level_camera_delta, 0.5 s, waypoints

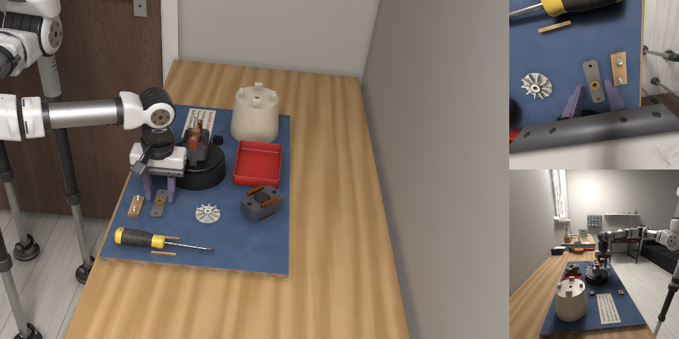R -149 786 899, 0 100 0, -100 0 5, 38. Base. Camera 827, 5 61 79, 100 -8 0

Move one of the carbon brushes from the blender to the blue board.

R520400530500501500497 B500500500
